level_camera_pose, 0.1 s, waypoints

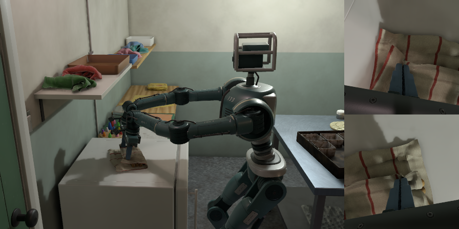R -259 722 1647, -19 98 -5, -30 -1 96, 2. L -217 721 1501, -18 98 -5, -29 0 96, 2. Base. Camera 773, 0 32 95, 100 0 0
R435680662481598495470499596002 L446680625482598495471500596002 B500500500

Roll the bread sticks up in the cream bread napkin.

R435681662481598495470499596000 L446681625483598495471500596000
